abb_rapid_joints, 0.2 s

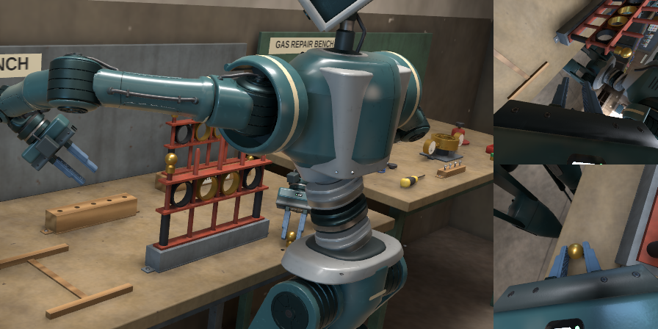R joints 26 67 -69 117 -91 58 -86, 228 -196 30, -29 50 -82, 86 51 0, 27. L joints 100 61 -122 75 -36 99 -34, 387 339 238, -52 -58 -62, -39 -49 78, 26. Torso joints 435. Base. Camera -728 1134 700, 62 -73 -29, -73 -67 12
T_ROB_R: MoveAbsJ [25.8,67.3,-69.1,116.7,-91.0,57.9,-85.6], vmax, fine, tool0;
T_ROB_R: g_MoveTo 27.2;
T_ROB_L: MoveAbsJ [100.2,61.0,-121.6,75.0,-36.2,99.4,-34.0], vmax, fine, tool0;
T_ROB_L: g_MoveTo 26.3;
Set_torso [435.3];
Set_base [0.0,0.0,0.0];

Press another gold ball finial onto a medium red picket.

T_ROB_R: g_MoveTo 0.0;
T_ROB_L: MoveAbsJ [100.2,61.0,-121.7,75.0,-36.2,99.4,-34.0], vmax, fine, tool0;
Set_base [-0.1,-0.2,0.0];
